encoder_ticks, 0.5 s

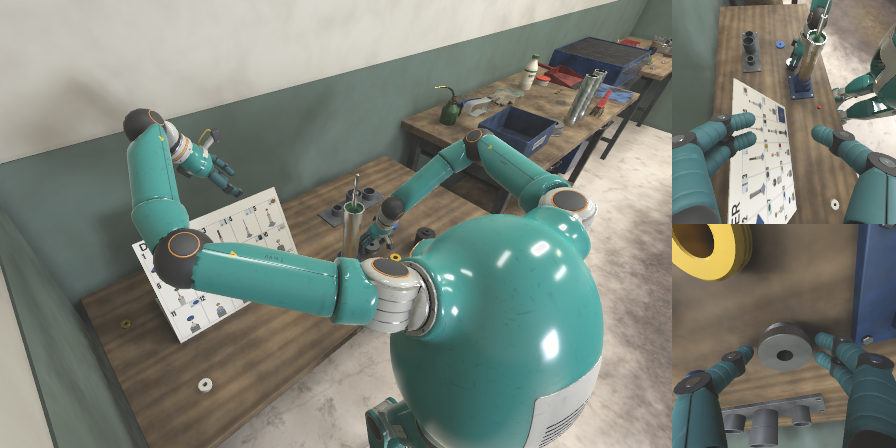R joints 101 36 -113 99 -117 51 -169, 491 -75 24, 32 0 -95, 2 100 0, 68, tips 0 -43 146, 12 42 147, -12 42 147. L joints 89 87 -56 70 -45 97 -162, 494 368 410, 5 -64 -77, -100 -8 1, 57, tips 0 37 136, 12 -37 137, -12 -37 137. Torso joints 464. Base. Camera -243 507 921, 65 -38 -66, -47 -88 5
3201,2462,761,3178,712,2630,125,68,0,-43,146,12,42,147,-12,42,147,3055,3041,1411,2839,1536,3153,209,57,0,37,136,12,-37,137,-12,-37,137,464,0,0,2048

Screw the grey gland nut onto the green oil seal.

3203,2463,761,3180,712,2631,126,35,0,-10,138,12,15,142,-12,15,142,3055,3041,1411,2839,1537,3153,209,57,0,37,136,12,-37,137,-12,-37,137,464,0,0,2048
